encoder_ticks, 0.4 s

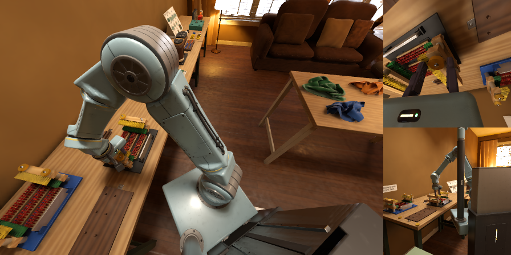R joints -32 25 24 116 -28 48 16, 335 337 941, 0 0 -100, -60 80 0, 41. Torso joints 486. Camera 4 150 1464, 52 -28 -81, -47 -88 0
1689,2331,2325,3373,1730,2599,2230,41,486

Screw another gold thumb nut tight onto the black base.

1824,2341,2488,3408,1629,2608,1723,41,485
